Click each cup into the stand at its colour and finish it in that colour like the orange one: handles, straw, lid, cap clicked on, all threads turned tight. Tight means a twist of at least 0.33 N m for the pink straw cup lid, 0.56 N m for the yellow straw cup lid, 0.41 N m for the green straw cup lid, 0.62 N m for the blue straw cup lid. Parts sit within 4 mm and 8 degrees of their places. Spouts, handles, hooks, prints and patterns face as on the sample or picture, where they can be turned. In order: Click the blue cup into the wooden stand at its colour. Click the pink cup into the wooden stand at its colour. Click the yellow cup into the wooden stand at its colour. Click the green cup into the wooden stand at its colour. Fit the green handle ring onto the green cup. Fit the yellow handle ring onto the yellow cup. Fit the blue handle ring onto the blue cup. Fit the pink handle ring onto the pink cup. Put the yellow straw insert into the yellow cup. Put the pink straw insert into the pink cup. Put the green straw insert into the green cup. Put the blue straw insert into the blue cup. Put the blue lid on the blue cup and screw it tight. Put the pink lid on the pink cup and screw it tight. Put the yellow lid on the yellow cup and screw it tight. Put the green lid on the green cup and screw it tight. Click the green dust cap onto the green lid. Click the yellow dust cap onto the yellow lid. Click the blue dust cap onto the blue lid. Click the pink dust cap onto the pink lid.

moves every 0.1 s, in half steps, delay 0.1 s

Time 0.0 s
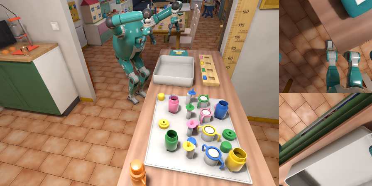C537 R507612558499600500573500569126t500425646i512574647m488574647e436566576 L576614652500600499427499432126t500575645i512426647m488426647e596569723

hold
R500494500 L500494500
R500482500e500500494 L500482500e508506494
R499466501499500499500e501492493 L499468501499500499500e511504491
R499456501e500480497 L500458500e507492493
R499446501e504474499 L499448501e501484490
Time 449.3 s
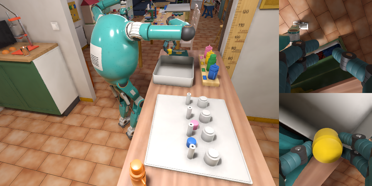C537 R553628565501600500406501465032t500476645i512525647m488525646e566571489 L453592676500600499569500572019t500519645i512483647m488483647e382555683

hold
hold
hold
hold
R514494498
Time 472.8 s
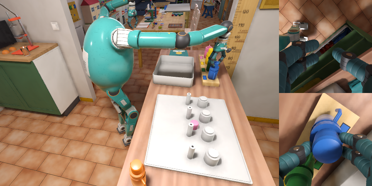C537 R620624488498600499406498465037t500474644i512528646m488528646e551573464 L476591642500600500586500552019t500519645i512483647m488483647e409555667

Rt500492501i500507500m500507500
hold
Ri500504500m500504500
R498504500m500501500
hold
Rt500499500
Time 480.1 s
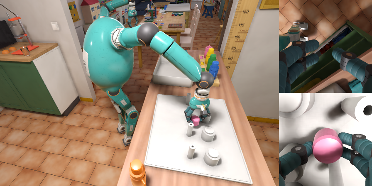C537 R558640382500600499400500499031t500477644i512525646m488525646e500544411 L476591642500600500586500552019t500519645i512483647m488483647e409555667

R498384498
R498384500
R498394500
R500422500
R502452500
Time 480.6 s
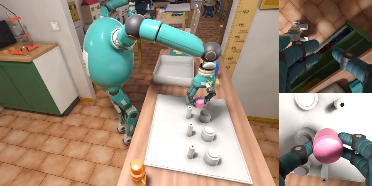C537 R558612382500600499400500499031t500477644i512525646m488525646e490537410 L476592642500600500586500552019t500519645i512483647m488483647e409555667

R502478498
R500494500
hold
R500500500
B500500501
B505504508
B513510522
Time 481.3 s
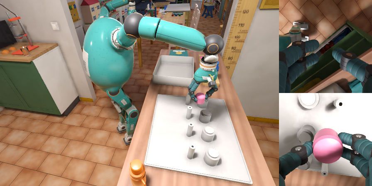C537 R558609382500600500400500499031t500477644i512525646m488525646e490536411 L476592642500600500585500552019t500519645i512483647m488483647e409555667

B522517539
B530524552
B536529562
B538532568
B538533569
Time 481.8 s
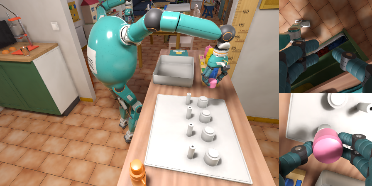C537 R586609417500600500401500483031t500477644i512525646m488525646e515537435 L465591661500600500576500565019t500519645i512483647m488483647e395555676

B537531567
B533528560
B527523549
B520516535
B511508520
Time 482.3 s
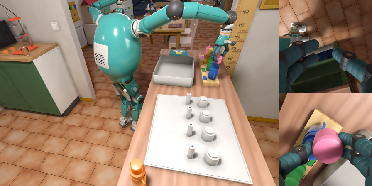C537 R617609480500600499408500461031t500477644i512525646m488525646e544537479 L442592688500600499559500581019t500519645i512483647m488483647e370555685

hold
hold
Rt500533483i500469487
hold
hold
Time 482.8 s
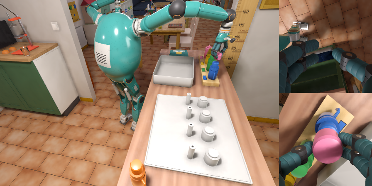C537 R620609488500600500409500458031t500477644i512525646m488525646e547536486 L438591690500600500556500583019t500519645i512483647m488483647e367555685

hold
hold
hold
hold
hold
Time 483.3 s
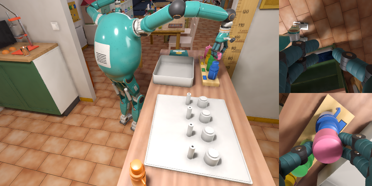C537 R620609488500600500409500457031t500477644i512525646m488525646e547536486 L438591690500600500556500583019t500519645i512483647m488483647e367555685

R503498518
R509498538
R517498570500498500500
R523498597
R526500614500496500500
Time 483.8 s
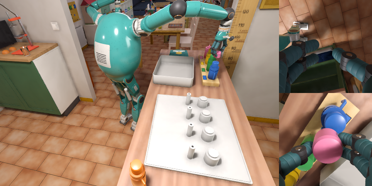C537 R623608499500600500410500457031t500477644i512525646m488525646e551538489 L438591690500600500556500583019t500519645i512483647m488483647e367555685

R528500623500496500500
R528500623500496500500
R528500623501496498500
R530500624501496498500
R529502626
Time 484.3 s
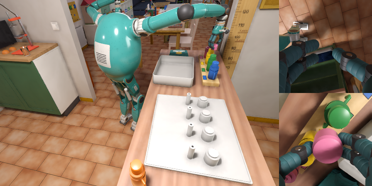C537 R631608533501600499411500453031t500477644i512525646m488525646e566547500 L438592690500600500556500583019t500519645i512483647m488483647e367555685

R529504626502496501500e554544577
R528504621e551536588
R527510612501496498500e544532590
R522518601e533528585
R516534574
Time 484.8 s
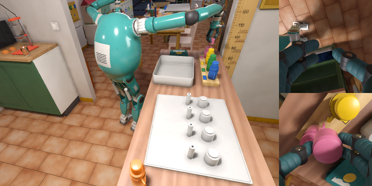C537 R638610563501600500413501451031t500477644i512525646m488525646e577556519 L438591690500600500556500583019t500519645i512483647m488483647e367555685

R510542545500498500500
R505542518500498500500
R503530505
R500514500
hold
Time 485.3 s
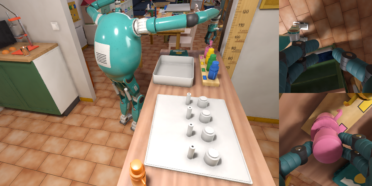C537 R640619574501600500414501450031t500477644i512525646m488525646e580562529 L438592690500600500556500583019t500519645i512483647m488483647e367555685

hold
R500500500
hold
R504504501497500503500
R508508502494500507500
R506510502
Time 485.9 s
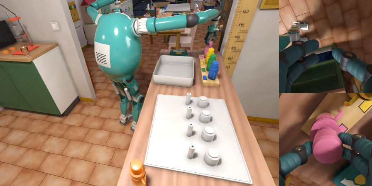C537 R641620574499600498414499450031t500477644i512525646m488525646e581563533 L438591690500600500556500583019t500519645i512483647m488483647e367555685

R502510501
R501510498
R501510498
R500510500
R499512502t500533484i500468486
